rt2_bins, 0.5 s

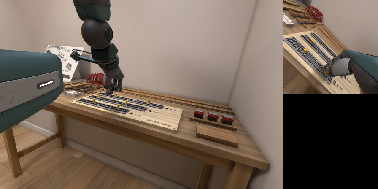R 203 399 70, 0 0 -100, 37 93 0, 0, tips 35 62 105, 20 38 69, 5 41 64. Base. Camera 280 -81 226, 6 96 -27, 100 -4 8

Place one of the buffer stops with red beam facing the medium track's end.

0 128 128 128 128 128 128 66 113 77 136 124 184 155 129 131 135 128 128 128
